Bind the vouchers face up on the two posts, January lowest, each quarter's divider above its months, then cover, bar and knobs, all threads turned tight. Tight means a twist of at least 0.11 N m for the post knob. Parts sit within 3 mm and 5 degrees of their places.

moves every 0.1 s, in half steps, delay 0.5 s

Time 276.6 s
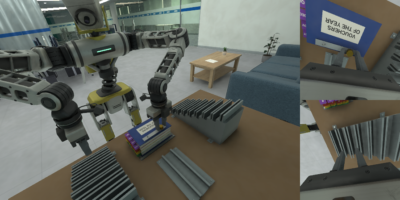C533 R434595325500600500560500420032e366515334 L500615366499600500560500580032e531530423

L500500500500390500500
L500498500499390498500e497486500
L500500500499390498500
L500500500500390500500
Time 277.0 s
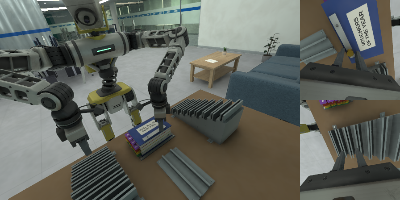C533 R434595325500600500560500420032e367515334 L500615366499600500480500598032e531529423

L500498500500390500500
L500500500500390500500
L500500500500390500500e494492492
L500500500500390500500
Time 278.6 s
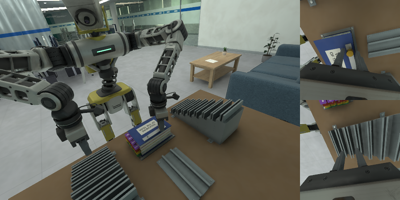C533 R434595325500600500560500420032e366516335 L500615366500600500538500407032e527522420

L500500500500502500468
hold
hold
hold
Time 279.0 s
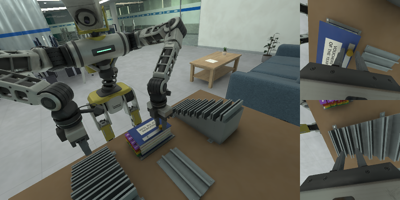C533 R434595325500600500560500420032e366516335 L500615366500600500568500427032e526520419

L501500502500522500500
L501500502500562500500
L500500500502592499500
L500500500502606499500
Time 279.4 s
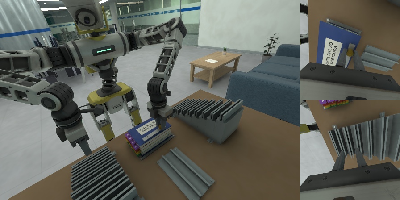C533 R434595325500600500560500420032e366516335 L500615366500600500567500426021e526520419

L500500500500608500500
L500500500500610500500
L500500500500610500500
L500500500500610500500
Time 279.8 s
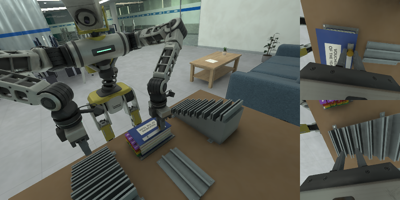C533 R434595325500600500560500420032e366516335 L500615366500600500532500405021e527521420

L500500500500610500500
L500500500500610500500e504502505
L500500500500610500500
L500500500500610500500
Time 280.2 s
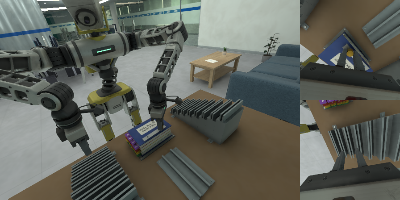C533 R434595325500600500560500420032e366516335 L500615366501600500452500412021e529524421

L500500500500610500500
L500500500500610500500
L500500500500610500500
L500500500500610500500e501500502
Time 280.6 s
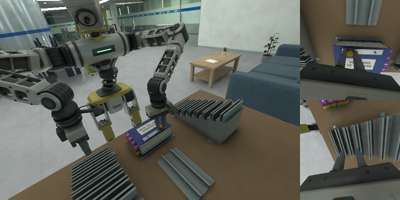C533 R434595325500600500560500420032e366516335 L500615366501600499403500477021e530526422

L500500500500610500500
L500500500502610499500
L500500500500610500500
L500500500500610500500
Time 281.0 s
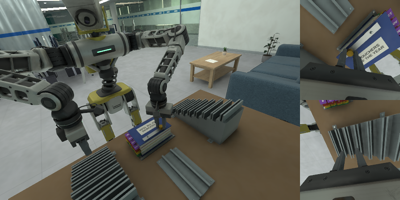C533 R434595325500600500560500420032e366516335 L500615366500600499417500556021e531528423

L500500500500610500500
L500500500500610500500
L500498500500610500500e499498498
L500498500500610500500
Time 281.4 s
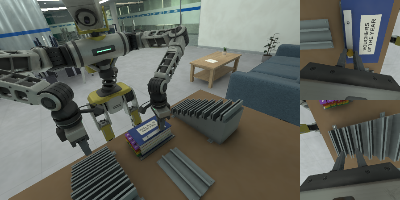C533 R434595325500600500560500420032e366516335 L500615366499600500486500599021e531529423

L500498500500610500500
L500498500500610500500
L500498500500608500500
L500498500500604500500
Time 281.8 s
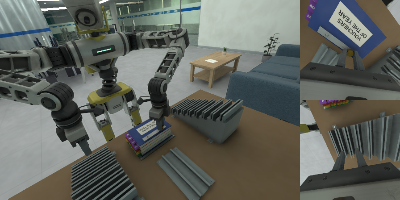C533 R434595325500600500560500420032e366516335 L500615366499600500564500577021e531530424

L500498500500578500500
L500498500500538500500
hold
hold
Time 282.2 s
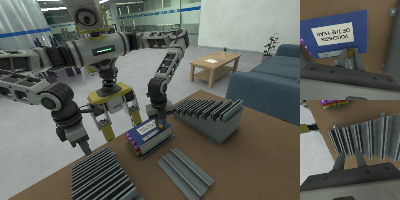C533 R434595325500600500560500420032e366516335 L500615366500600500600500505021e531532424

L500498500500500500511
hold
hold
hold
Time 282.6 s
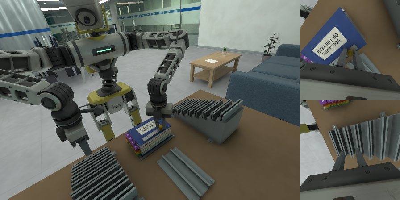C533 R434595325500600500560500420032e366516335 L500615366500600501595500469021e532532424

L500502503500492500500
L500502503500458500500e497492497
L500500500500420500500
L499498498500400500500
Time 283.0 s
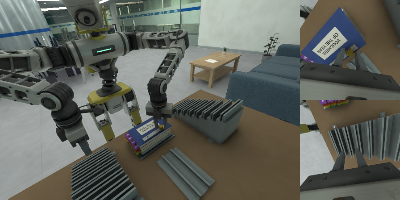C533 R434595325500600500560500420032e366516335 L500615366500600500595500469032e532532424

L500500500500392500500
L500500500500390500500
L500500500500390500500
L500500500500390500500e496492495
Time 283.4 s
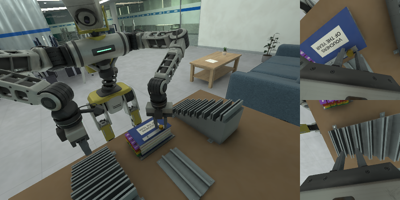C533 R434595325500600500560500420032e366516334 L500615366500600500600500500032e531531424

L500500500500390500500
L500500500500390500500
L500500500500390500500
L500500500500390500500
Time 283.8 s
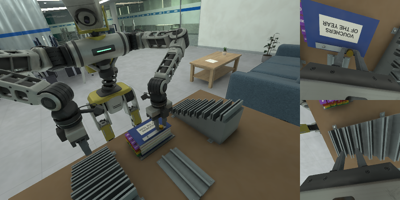C533 R434595325500600500560500420032e366516334 L500615366499600500568500574032e531531424

L500500500500390500500e495492494
L500500500500390500500
L502500499499390498500
L500500500500390500500
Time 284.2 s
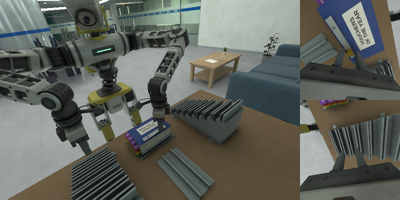C533 R434595325500600500560500420032e366516335 L500615366500600500491500600032e531529423

L500500500500390500500e495492494
L500500500500390500500
L500500500500390500500
L500500500500390500500
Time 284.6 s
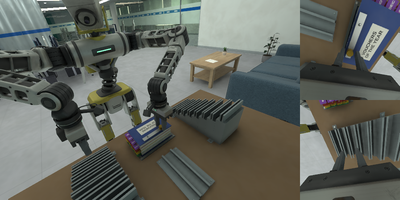C533 R434595325500600500560500420032e366516335 L500615366500600500420500560032e530528423

L500500500500390500500e493486495
L500500500500390500500
L500498500500390500500
L500498500500390500500
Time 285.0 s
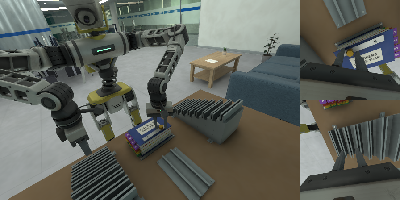C533 R434595325500600500560500420032e367515334 L500615366500600500402500481032e530526422

L500500500500390500500
L500502500502390499500
L500500500500392500500
L500500500500396500500e491482495
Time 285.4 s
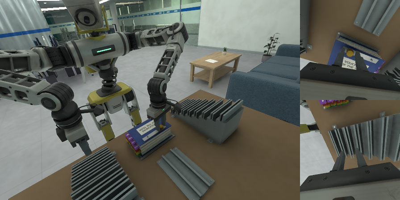C533 R434595325500600500560500420032e366516334 L500615366500600500448500415032e529524421

L501500502500406500500
L499500498500442500500
L498500501500480500500
L500500500
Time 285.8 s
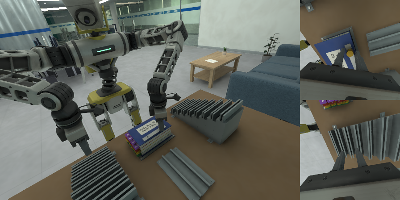C533 R434595325500600500560500420032e366516334 L500615366500600500528500404032e528522420

L500500500500500500468
hold
hold
L500500500
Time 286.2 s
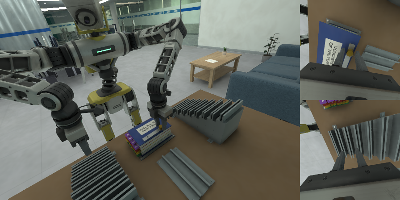C533 R434595325500600500560500420032e366516335 L500615366500600500567500426032e526520419

L500500500500508500500
L500500500500542500500
L500500500500580500500
L500500500500600500500
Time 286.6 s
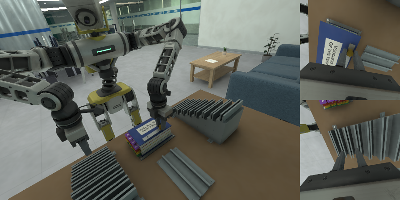C533 R434595325500600500560500420032e366516335 L500615366500600500568500426021e526520419

L500500500500608500500
L500500500500610500500
L500500500500610500500
L500500500500610500500
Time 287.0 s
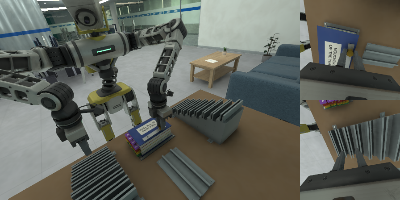C533 R434595325500600500560500420032e366516335 L500615366500600500541500409021e527521420

L500500500500610500500
L500500500500610500500e503502503
L500500500500610500500
L500500500500610500500
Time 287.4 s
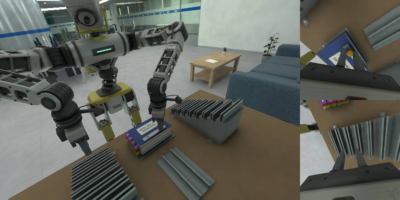C533 R434595325500600500560500420032e366516335 L500615366500600500461500408021e529524421

L500500500500610500500
L500500500500610500500
L500500500500610500500
L500500500500610500500
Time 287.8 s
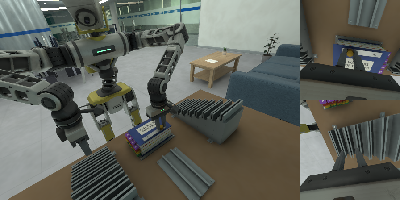C533 R434595325500600500560500420032e366516335 L500615366500600500406500467021e529526422

L500500500500610500500e500500500
L500500500500610500500
L500500500500610500500
L500500500500610500500
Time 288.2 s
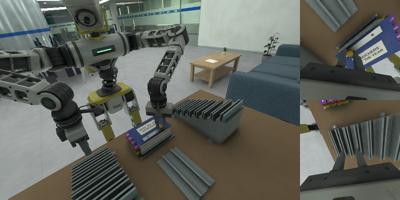C533 R434595325500600500560500420032e366516335 L500615366500600499412500548021e531528423

L500500500500610500500
L500500500500610500500
L500498500500610500500e499498498
L500498500500610500500
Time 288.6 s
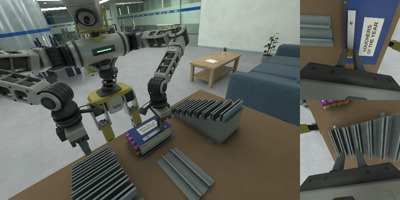C533 R434595325500600500560500420032e366516335 L500615366499600500476500597021e531529423

L500498500500610500500
L500498500500610500500
L500498500500610500500
L500498500500606500500
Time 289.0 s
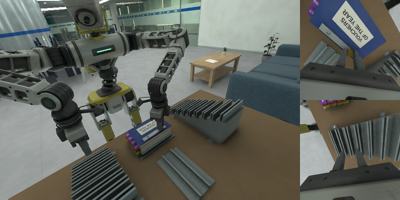C533 R434595325500600500560500420032e366516335 L500615366499600500556500583021e531530424

L500498500500594500500
L500498500500558500500
hold
hold
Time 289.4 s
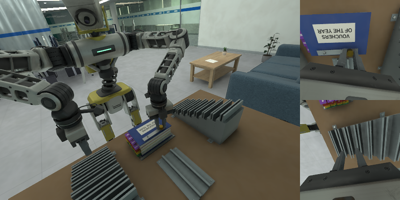C533 R434595325500600500560500420032e366516335 L500615366500600500599500515021e531531424

L500498500500500500500
L500498500500500500511
hold
hold
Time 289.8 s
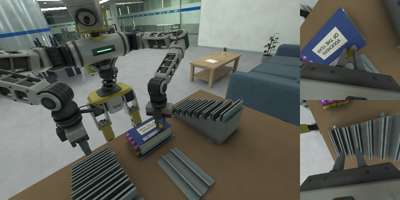C533 R434595325500600500560500420032e366516335 L500615366500600500595500470021e532532424

hold
L500502500500494500500
L500502500500458500500e496494495
L500500500500420500500
L500498500500400500500
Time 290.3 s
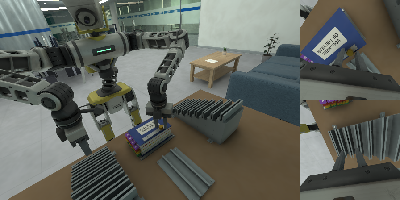C533 R434595325500600500560500420032e366516335 L500615366500600500595500470032e532532424

L498500501500392500500
L500500500500390500500
L500500500500390500500e497492497
L500500500500390500500
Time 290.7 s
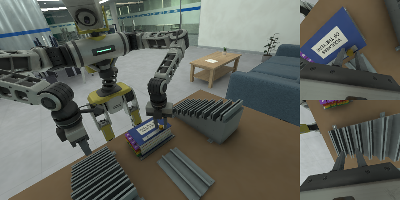C533 R434595325500600500560500420032e366516335 L500615366500600500600500491032e531531424

L500500500500390500500
L500500500500390500500
L500500500500390500500
L500500500500390500500e496492495
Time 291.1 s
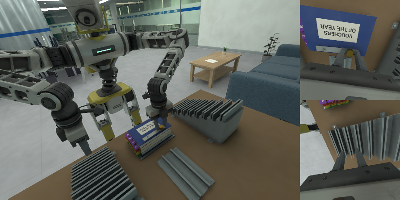C533 R434595325500600500560500420032e366516335 L500615366500600500575500566032e531530424

L500500500500390500500
L500500500499390498500
L500500500499390498500
L500500500500390500500e495492494
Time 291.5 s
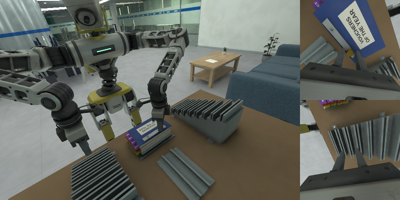C533 R434595325500600500560500420032e366515334 L500615366500600500501500600032e531530423

L500500500500390500500
L500500500500390500500
L500500500500392500500
L500500500500390500500e495488497
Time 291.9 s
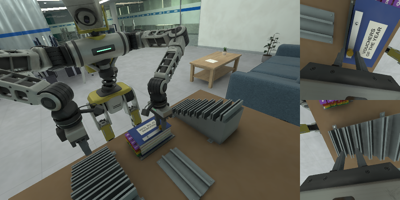C533 R434595325500600500560500420032e367515334 L500615366500600500427500568032e531528423

L500500500500390500500
L500498500500390500500
L500500500500390500500
L500500500500390500500
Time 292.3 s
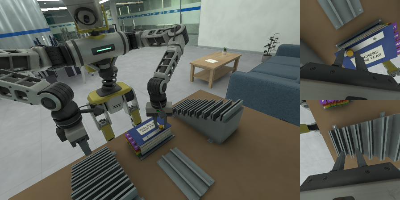C533 R434595325500600500560500420032e367515334 L500615366500600500400500491032e530527422

L500500500499390498500
L500500500500390500500e491486492
L500500500500392500500
L500500500500396500500
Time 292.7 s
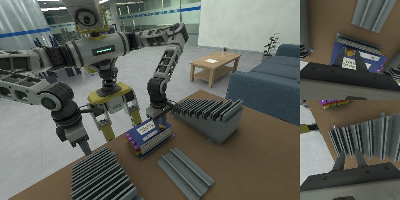C533 R434595325500600500560500420032e366516335 L500615366500600500439500420032e529525421

L500500500500406500500
L500500500500442500500
L500500500500480500500
hold
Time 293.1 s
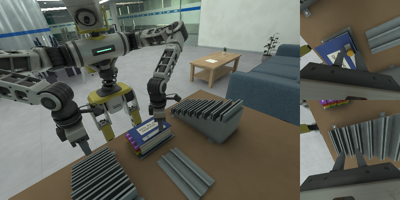C533 R434595325500600500560500420032e366516335 L500615366500600500518500402032e527522420

L500500500500500500468
hold
hold
hold
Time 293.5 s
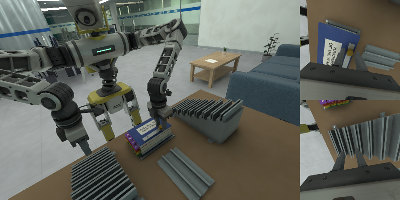C533 R434595325500600500560500420032e366516334 L500615366500600500567500426032e527521420

L500500500500504500500
L500500500500526500500
L500500500500552500500
L500500500500578500500
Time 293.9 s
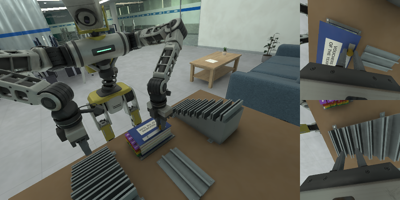C533 R434595325500600500560500420032e366516335 L500615366500600500567500426020e527521420

L500500500500598500500
L500500500500608500500
L500500500502610499500
L500500500500610500500
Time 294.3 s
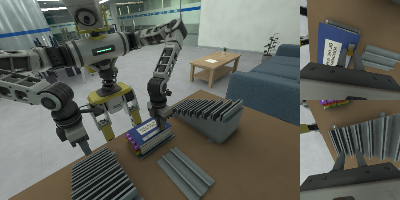C533 R434595325500600500560500420032e366516334 L500615366500600500557500417020e527521420

L500500500500610500500e504502505
L500500500500610500500
L500500500500610500500
L500500500500610500500
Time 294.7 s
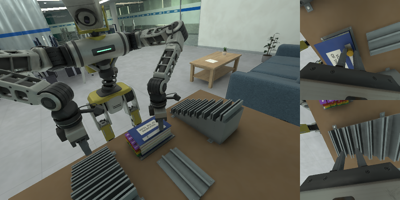C533 R434595325500600500560500420032e366516334 L500615366500600500486500401020e529524421

L500500500500610500500
L500500500500610500500
L500500500500610500500
L500500500500610500500e501500502
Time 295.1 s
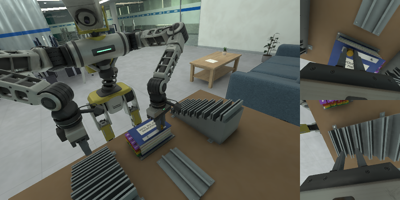C533 R434595325500600500560500420032e366516335 L500615366500600500417500444020e530526422

L500500500500610500500
L500500500500610500500
L500498500500610500500
L500498500500610500500
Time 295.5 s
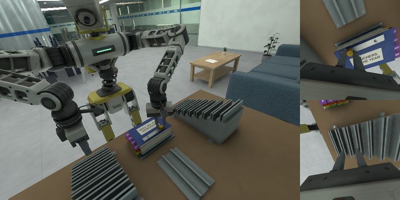C533 R434595325500600500560500420032e366516335 L500615366500600499403500524020e531528423

L500498500500610500500
L500498500500610500500
L500498500500610500500e499498498
L500498500500612500500
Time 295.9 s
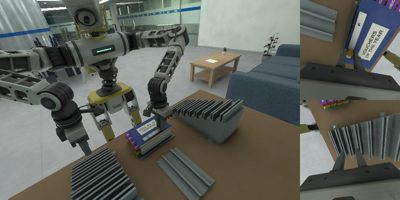C533 R434595325500600500560500420032e366516335 L500615366500600499452500588020e531529423

L498498501500612500500
L498500501500612500500
L500500500500608500500
L500500500500590500500
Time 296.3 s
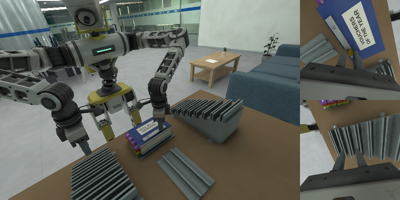C533 R434595325500600500560500420032e366515334 L500615366499600500532500595020e531530424

L500500500500568500500
L500500500500540500500
hold
hold
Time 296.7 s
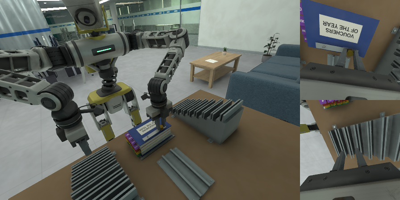C533 R434595325500600500560500420032e366515334 L500615366499600500592500540021e531531424

hold
hold
L500502500
hold
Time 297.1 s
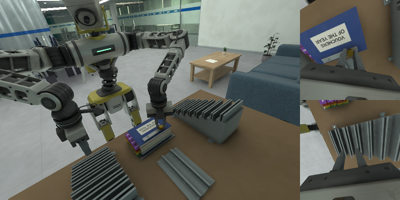C533 R434595325500600500560500420032e366515334 L500615366500600501600500499021e532532424

hold
L500502500500500500511
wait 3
R500492500
R500478500
R500456500 L500492500
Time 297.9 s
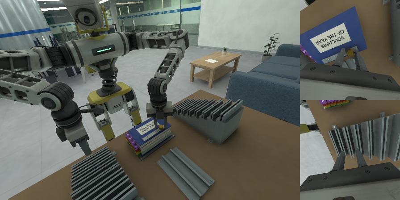C533 R434595325500600500560500420032e366515334 L500615366500600501600500499032e532532424

R500432500 L500478500
R500420500 L500460500
R501416502 L500444500e502464506
R500428500 L501442502e503460510
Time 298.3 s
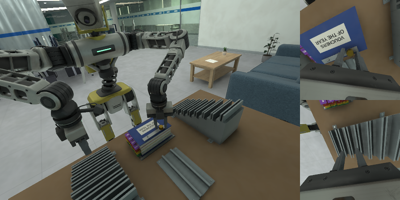C533 R434593325500600500560500420032e366515335 L500615366500600501600500499032e532532424

R500448500e498476510 L500454500
R500470500e499484506 L500472500
R500488500 L500488500
hold
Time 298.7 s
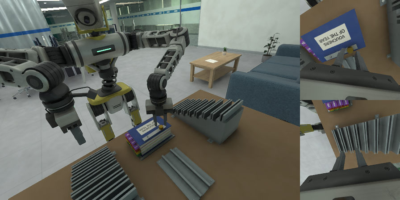C533 R434576325500600500560500420032e363510337 L500607366500600500600500499032e532527425

hold
hold
B501500504
B502500511
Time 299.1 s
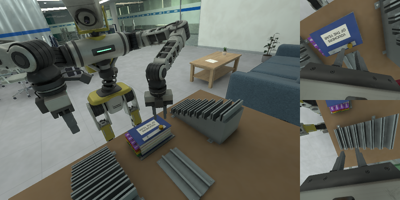C533 R434568325500600500560500420032e363507338 L500600366500600500600500499032e532523426

B503500520
B504500528
R503500500 B505500535
B506500542
L501500502 B508501549
